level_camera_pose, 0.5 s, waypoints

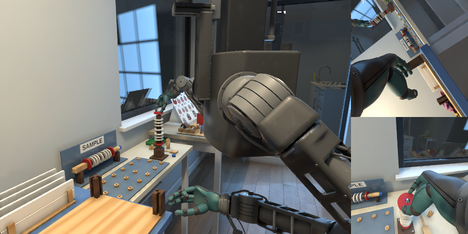R -98 265 1382, -39 88 -29, -59 0 80, 25, tips 15 19 124, 15 73 125, 7 45 63, -10 44 55. L 1 428 651, -94 2 -33, 33 1 -94, 45, tips 15 -17 124, 24 -77 126, 7 -77 125, -10 -40 66. Base. Camera 557, 0 22 98, 100 0 0
R475566596461588471441500580025t500500500i500500500m500500500r500500500 L500607413406502467533501406045t500500500i500500500m500500500r500500500 B500500500

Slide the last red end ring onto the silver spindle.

R475568595461588471441500580010t500503499i501497500m500499503r500499503
